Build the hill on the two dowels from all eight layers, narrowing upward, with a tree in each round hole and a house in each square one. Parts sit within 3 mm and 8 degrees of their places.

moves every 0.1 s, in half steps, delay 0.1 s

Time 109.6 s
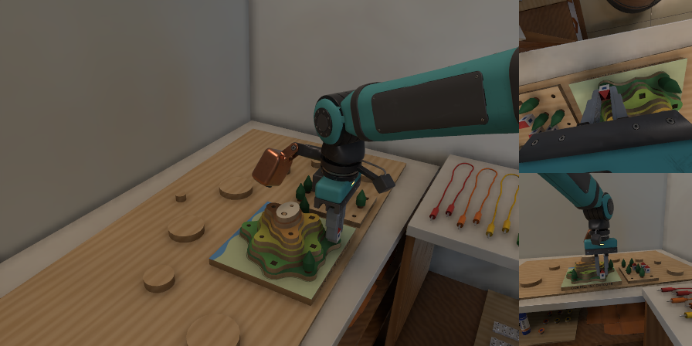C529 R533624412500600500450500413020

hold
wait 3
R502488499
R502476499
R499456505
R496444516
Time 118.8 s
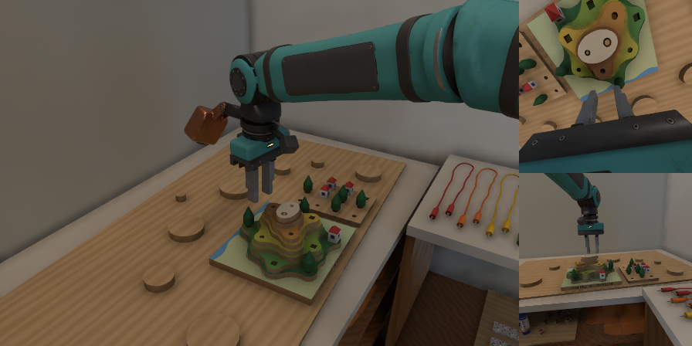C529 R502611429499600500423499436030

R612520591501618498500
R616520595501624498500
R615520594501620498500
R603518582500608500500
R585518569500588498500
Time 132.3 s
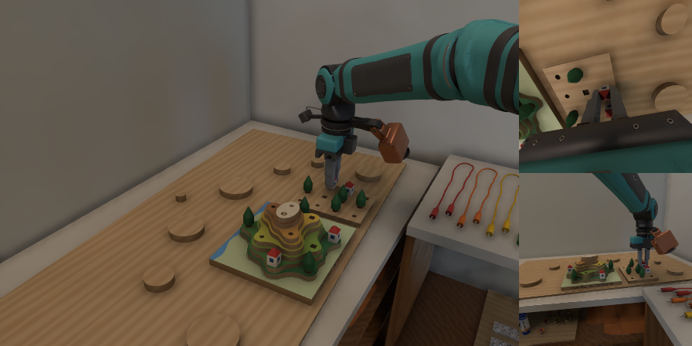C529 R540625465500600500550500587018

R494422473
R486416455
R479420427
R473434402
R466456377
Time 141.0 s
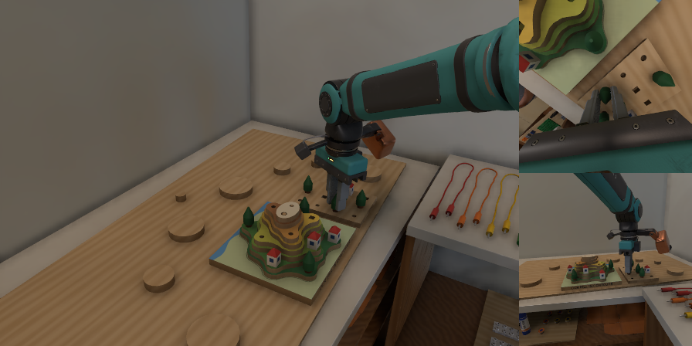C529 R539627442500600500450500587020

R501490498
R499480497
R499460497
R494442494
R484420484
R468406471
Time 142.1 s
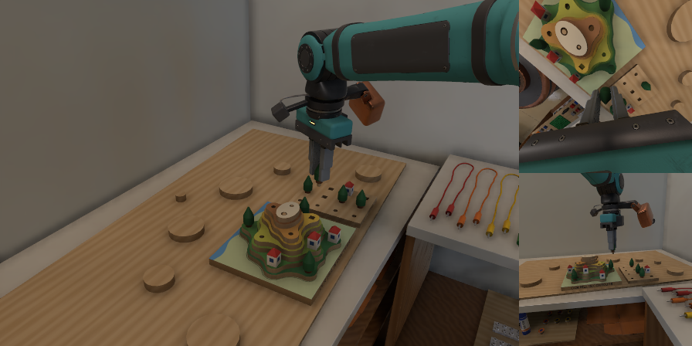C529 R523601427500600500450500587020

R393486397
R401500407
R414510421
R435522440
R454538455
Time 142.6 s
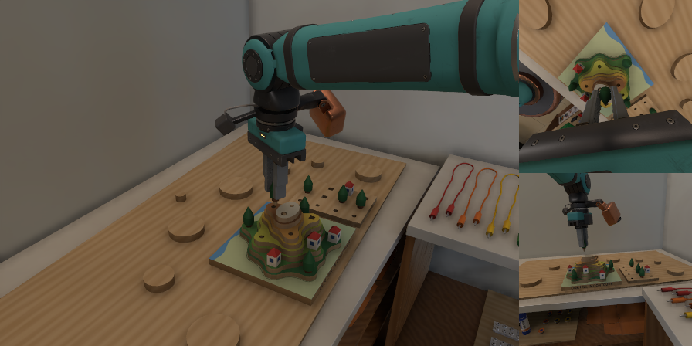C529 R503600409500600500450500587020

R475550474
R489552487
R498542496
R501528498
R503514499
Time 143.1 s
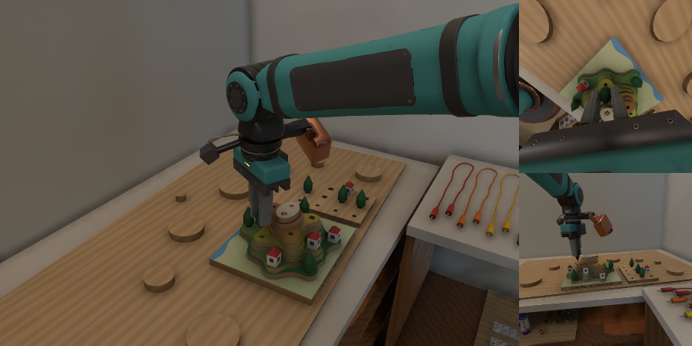C529 R499611405500600500450500587020

hold
hold
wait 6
R502502501
R502508501
R502512501
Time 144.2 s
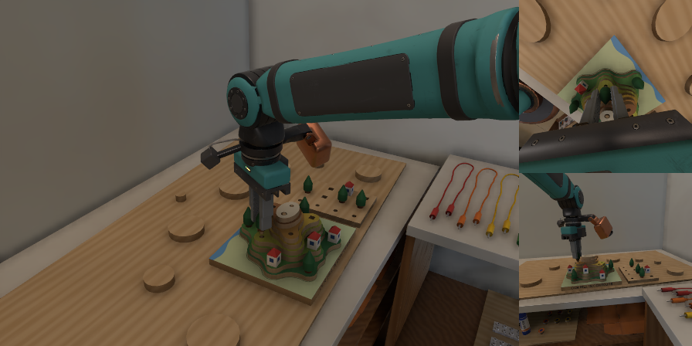C529 R499612405500600500450500587020

R501512498
R501510498
R501510498
R503508499
R503506499
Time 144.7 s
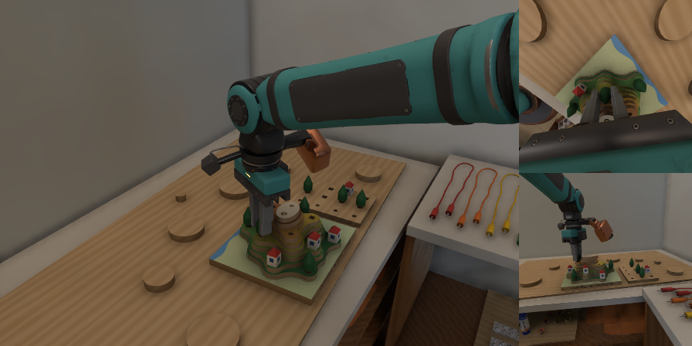C529 R499615405500600500450500587020

hold
R501500498
hold
hold
R501498498500500500510
hold
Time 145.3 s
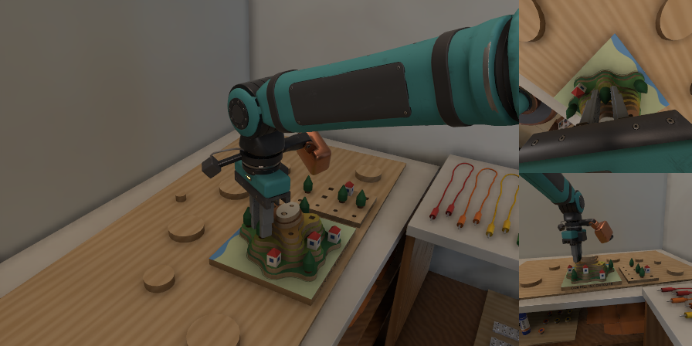C529 R499616405500600500450500587029

hold
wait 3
R501486498
R502472501
R507448508500496500500
R513434521500490500500
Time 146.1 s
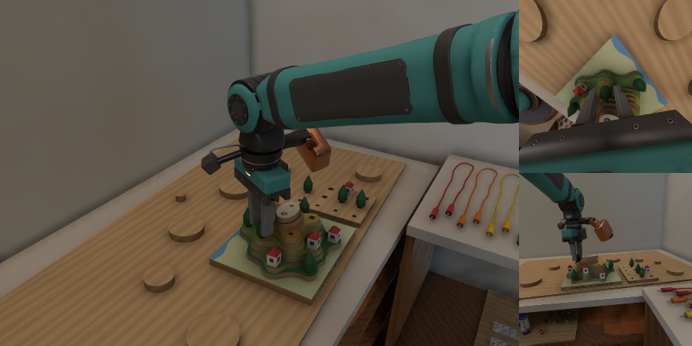C529 R499614405500600500450500587030

R523438543500482500500
R534454567500472500500
R547478597500462500500
R558494619500452500500
R566510635500446500500
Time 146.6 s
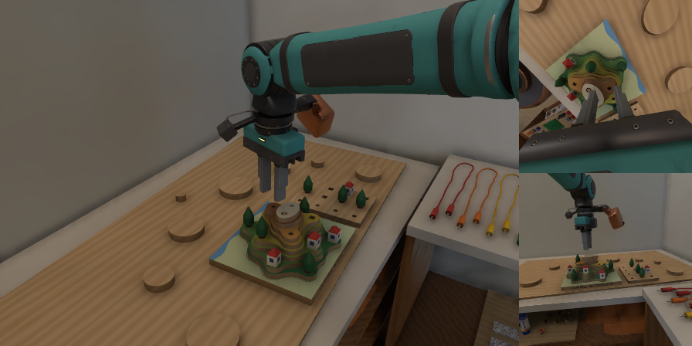C529 R507604422500600499432500573030

R570524639501444499500
R569540638503444500500
R568550632503446500500
R559554616501452502500
R549550598502462499500
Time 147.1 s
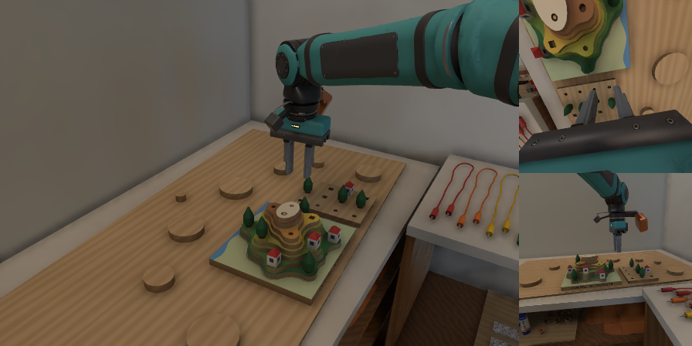C529 R521612451500600499408500539030

R534538568502472499500
R522524543502482499500
R510510520
hold
hold
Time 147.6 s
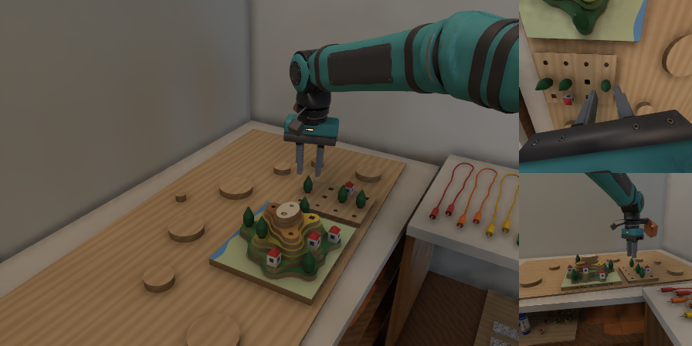C529 R526618461500600500403500526030

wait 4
R499496496
hold
hold
hold
R499506498
R499516498
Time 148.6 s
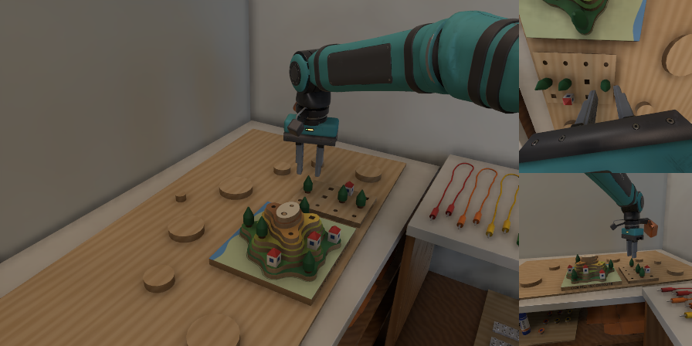C529 R526618461500600500404500526030

R499530498
R499534498
R501532498
R499524498
R499516498
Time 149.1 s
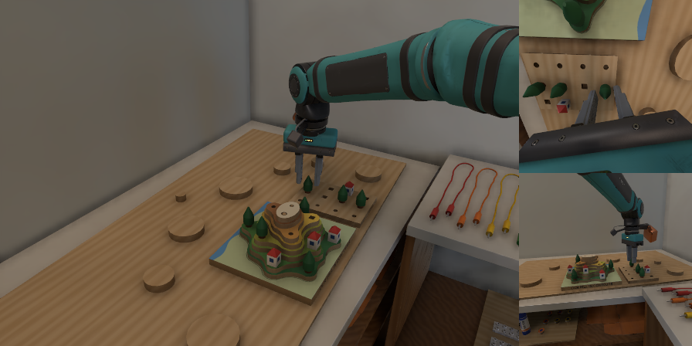C529 R526625461500600500404500526030

R499512498
hold
hold
hold
R501498498500500500496
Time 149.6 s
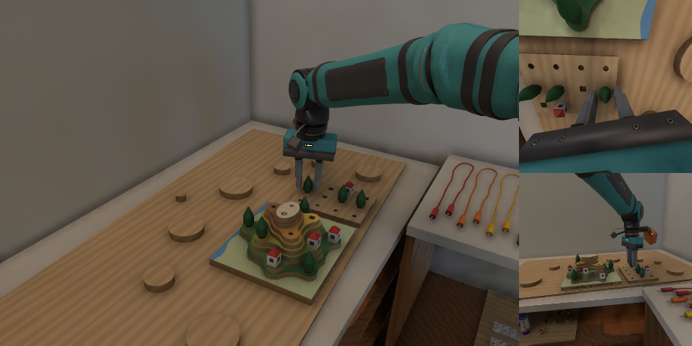C529 R526627461500600500404500526030

hold
R499498498500500500496
hold
R499496498502500499496
hold
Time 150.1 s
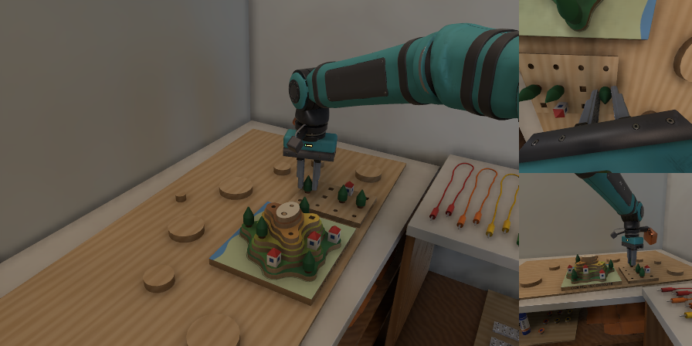C529 R526627461500600500404500526020

R501496498500500500496
hold
R499498498
hold
hold
R499488498
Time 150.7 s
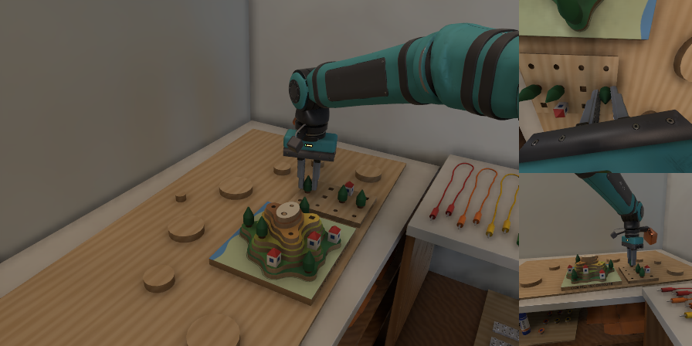C529 R526627461500600500404500526020

R499478498
R499456496
R497440490
R491422474
R485416452
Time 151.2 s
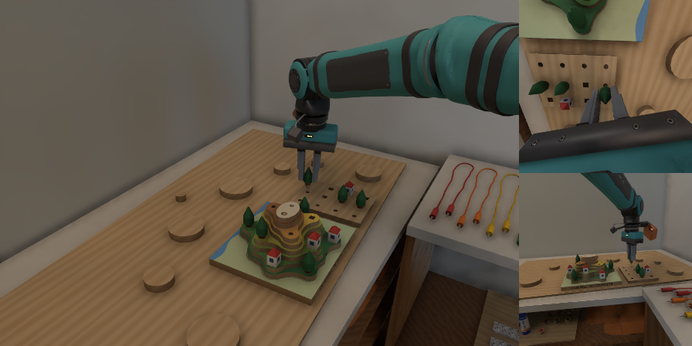C529 R525618460500600500404500526020

R474426422
R466442397
R459466381
R456484377
R462506390
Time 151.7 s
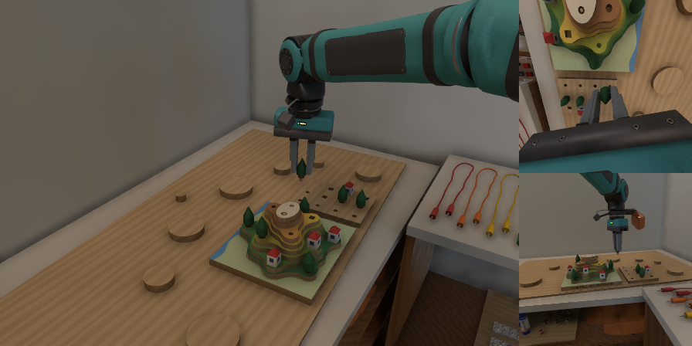C529 R519607442500600500404500526020

R470520411
R480524441
R489522466
R496512485
hold
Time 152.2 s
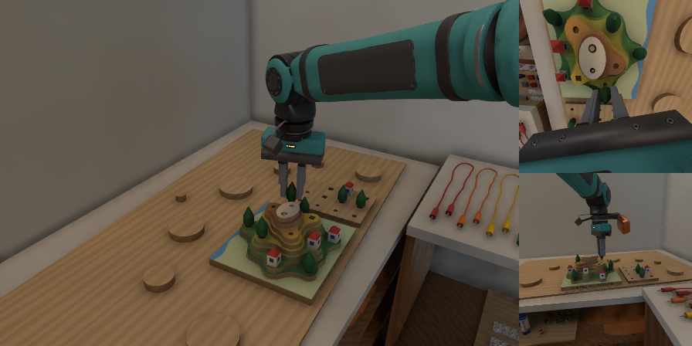C529 R514612426500600500404500526020

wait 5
R502498499
hold
hold
R502504499
R502510499
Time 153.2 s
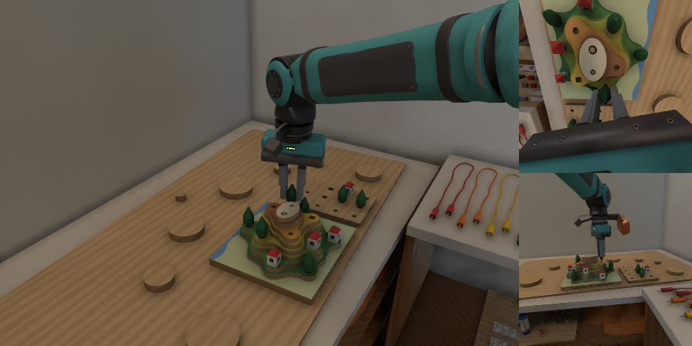C529 R514612426500600500404500526020

R502514499
R501512498
R501510498
R499510498
R500508500
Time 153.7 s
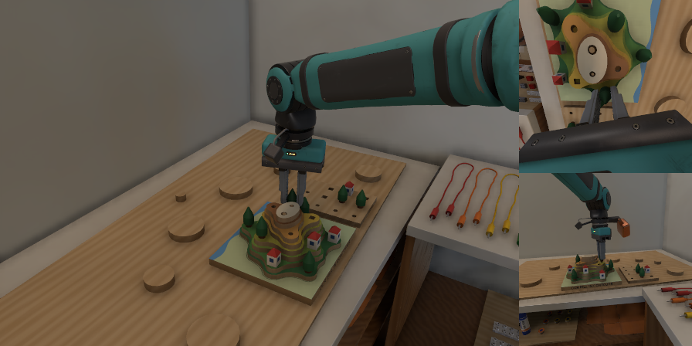C529 R514615426500600500404500526020

R500506500
hold
hold
R501498498
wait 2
R499498498502500499510
hold
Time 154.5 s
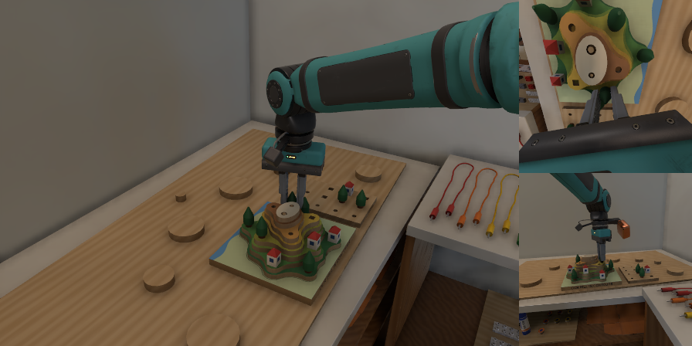C529 R514616426500600500404500526020

hold
hold
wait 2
R501486498
R504472499500498500500
R510448506500492500500
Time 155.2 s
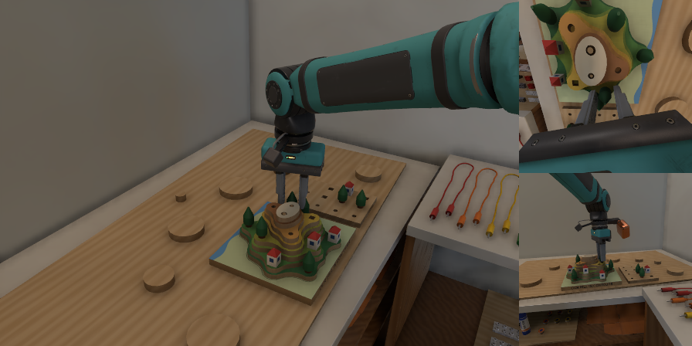C529 R514615426500600500404500526030

R519434516500480500500
R538444534500460500500
R558466551500440500500
R580500570498418500500
R595520585500402500500
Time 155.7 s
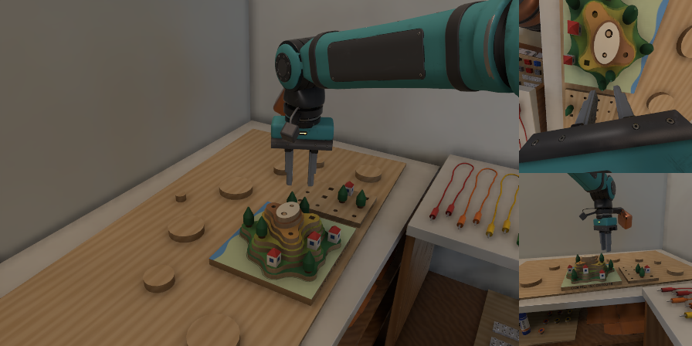C529 R521606433500600500400500500030

R604538591500394500500
R608546594500390500500
R599544586500400500500
R586542574500412500500
R561530552501436498500
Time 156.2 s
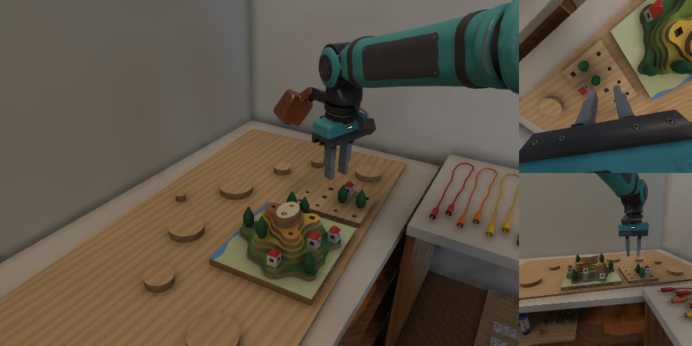C529 R541613451500600499424500435030

R541520533501456499500
R520508517502476499500
R509502506
hold
hold
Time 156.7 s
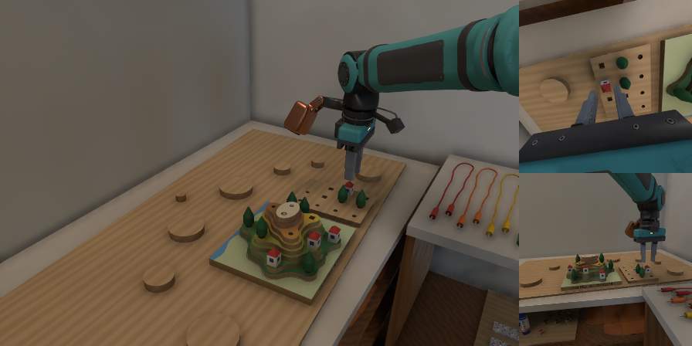C529 R550618459500600500450500413030

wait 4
R498496497
hold
hold
hold
R499506498
R499516498
R499530498
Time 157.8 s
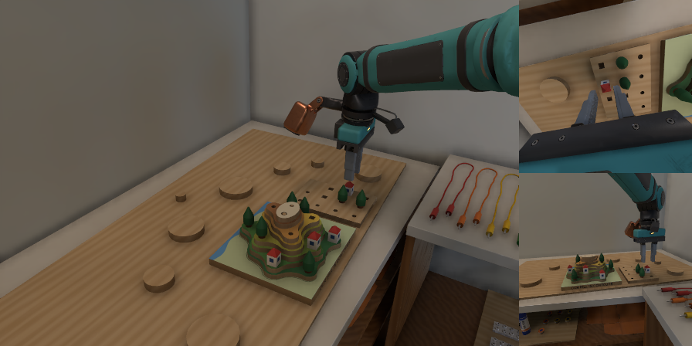C529 R550619459500600500450500413030

R501536497
R501532497
R501524497
R499516498
R499510498
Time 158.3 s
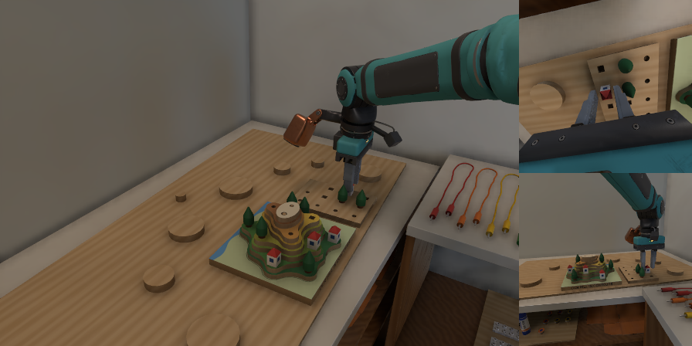C529 R550626459500600500450500413030

R499506498
hold
R500498496500500500496
hold
R501496497500500500496
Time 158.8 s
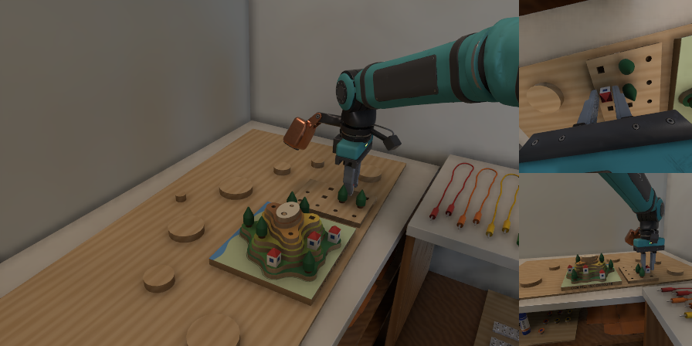C529 R550627459500600500450500413026

hold
R499498498500500500496
hold
R499498498500500500496
hold
hold
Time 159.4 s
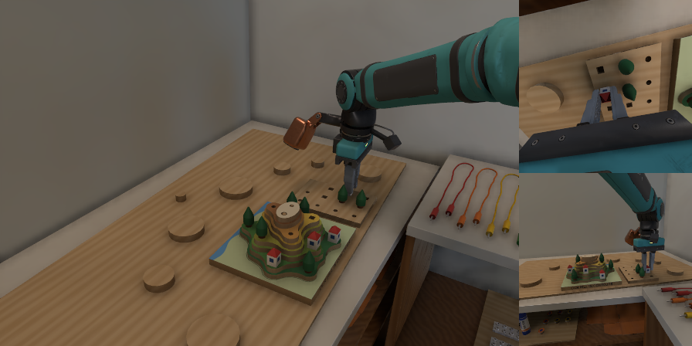C529 R550627459500600500450500413018

hold
R501488497
R501476497
R498454497
R497436495
R493422488
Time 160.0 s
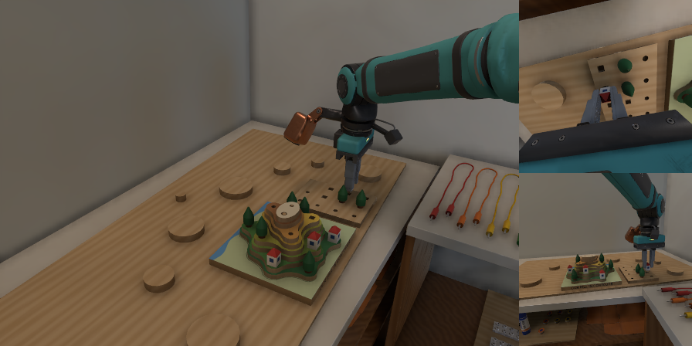C529 R550621459500600500450500413018

R486420476
R472432452
R456450428
R442470400
R429486382
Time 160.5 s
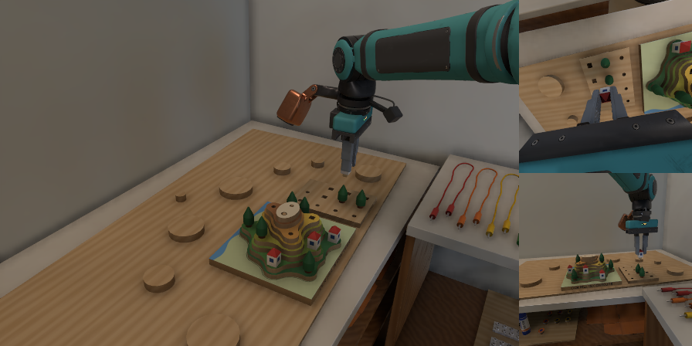C529 R543608448500600500450500413018

R422494370
R421498368
R429498382
R441500402499498503500
R460504431
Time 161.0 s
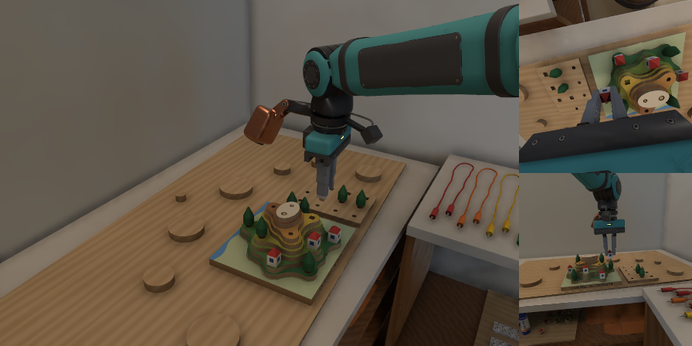C529 R529608424501600500450501413018

R474508455
R486508476
hold
hold
hold
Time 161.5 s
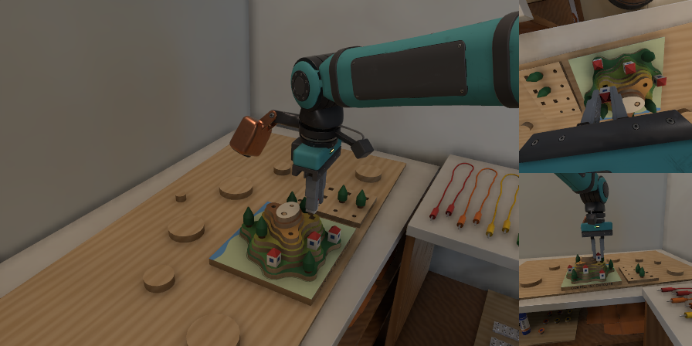C529 R524609416500600500451500413018

hold
hold
R502498499
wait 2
R502504499
R502510499
R502512499
R502510499
R502510499502502499500
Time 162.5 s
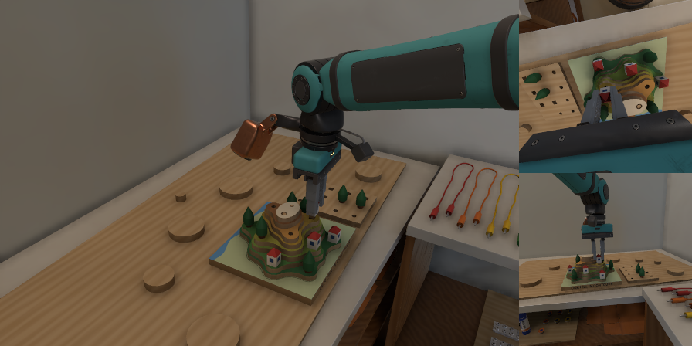C529 R524612416500600500451500413018

R502512499
hold
R502506499
hold
hold
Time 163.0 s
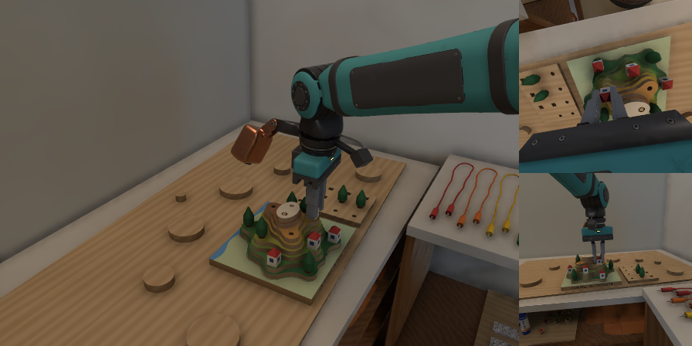C529 R524614416500600500450500413018

hold
R501498497500500500512
hold
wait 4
R500488500
R500476500
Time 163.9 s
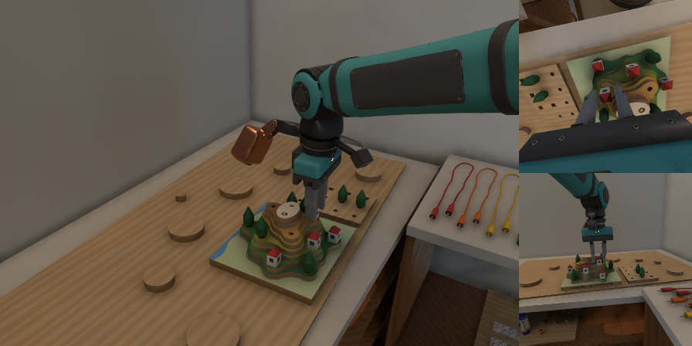C529 R524614416500600500450500413030

R506458506
R511450515500504500500
R522456534500508500500
R533474553500514500500
R548490579500520500500
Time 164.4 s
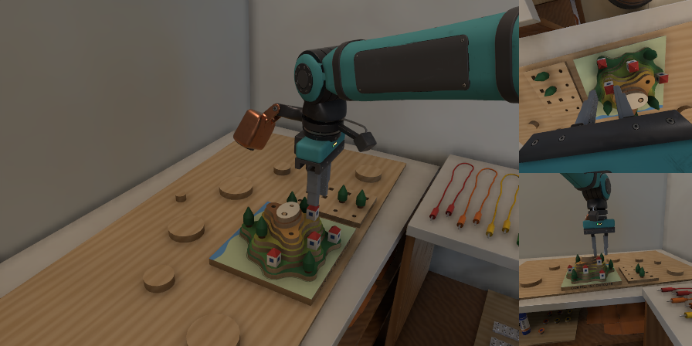C529 R526606420500600500448500415030

R559500597500524500500
R565516611500526500500
R565530609500526500500
R558550595502524499500
R546560574502520499500
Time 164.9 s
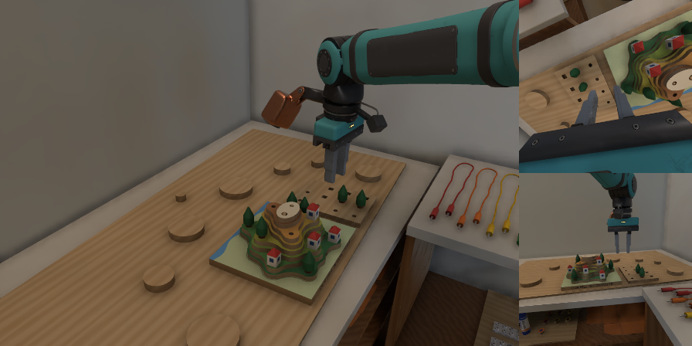C529 R537608439499600500434499424030

R530554549501512499500
R517538528501506499500
R509518511
hold
hold
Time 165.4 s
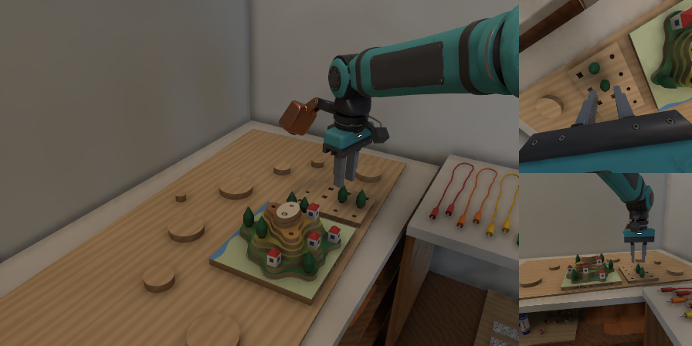C529 R544618451500600500427500431030

hold
hold
hold
R499496499
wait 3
R500506497500502500500
R500516497
R500528497
R500534497
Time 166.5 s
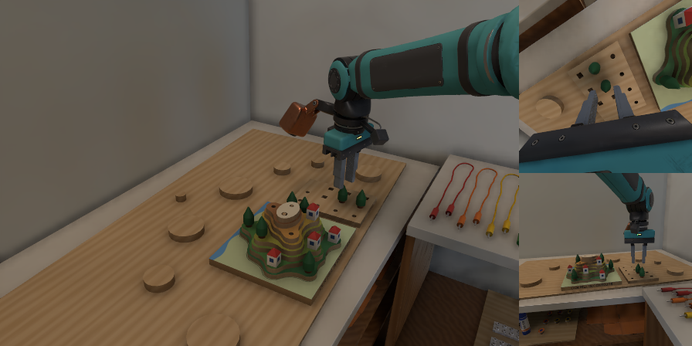C529 R544620451500600500427500432030

R500532497
R500528497
R500518497
R499510499
R499504499
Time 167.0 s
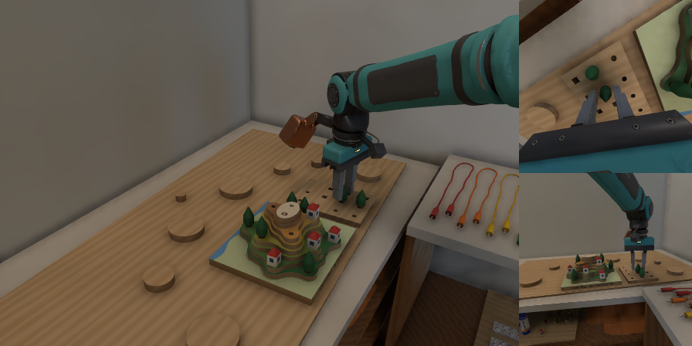C529 R544626451500600500427500432030

hold
R500498497501500501496
hold
R500496497500500500496
hold
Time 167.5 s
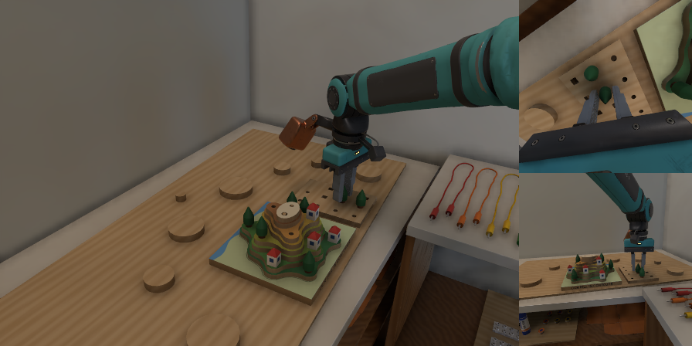C529 R544627451500600500427500432026

R500498497500500500496
hold
R500498497500500500496
hold
hold
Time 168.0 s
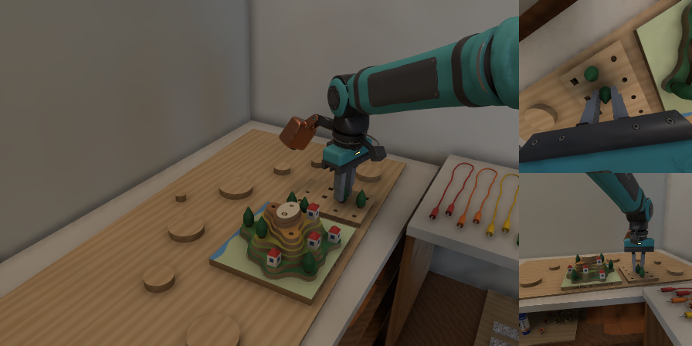C529 R544627451500600500427500432020

hold
R500490500
R500478497
R498458496
R495436490
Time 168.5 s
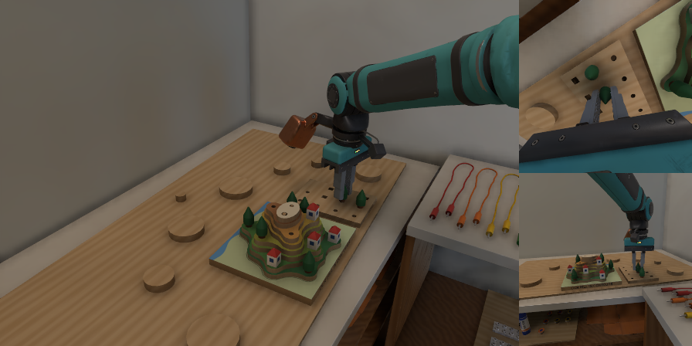C529 R544625451500600500427500432020

R485412478
R475396460
R458388434
R443394409
R430414388
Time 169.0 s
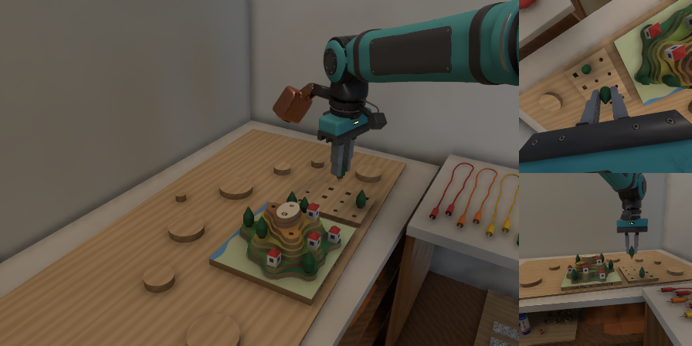C529 R538604441500600500427500432020

R419434375
R415462368
R415484368
R424512377
R431534392
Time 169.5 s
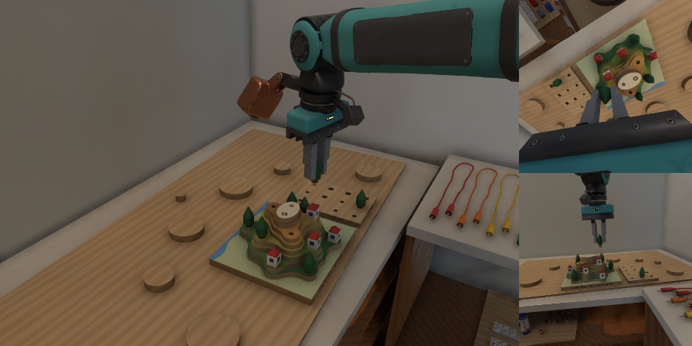C529 R520595414501600501427501432020

R448552415
R460556438
R477546463
R489532482
R498516493
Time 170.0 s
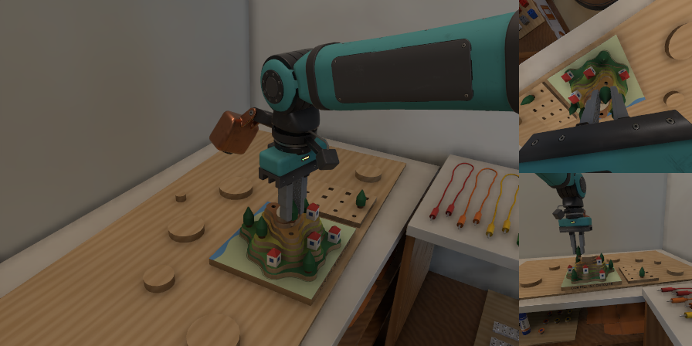C529 R512606401500600500427500432020

hold
hold
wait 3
R503498500
hold
R503498500
